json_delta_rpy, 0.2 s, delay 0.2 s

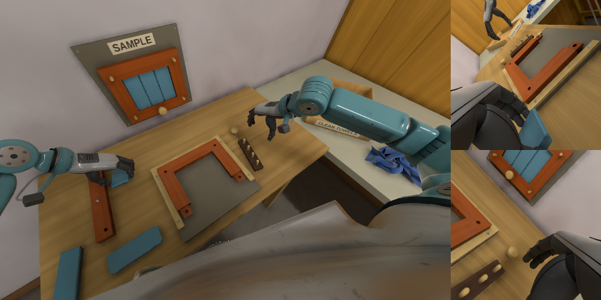R 442 -267 973, 1 0 -100, 94 35 1, 75, tips 15 2 124, 21 91 126, 4 92 125. L 432 217 938, 0 1 -100, -22 98 1, 45, tips 15 -16 124, 21 -76 125, 4 -74 125. Base. Camera 119 -24 1403, 54 -19 -82, -33 -94 0

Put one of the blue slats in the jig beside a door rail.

{"right": {"grip": 0.79}, "left": {"position": {"x": -6.3, "y": -46.4, "z": -0.5}, "rotation": {"roll": 0.3, "pitch": 0.0, "yaw": 0.4}, "grip": 0.32}}
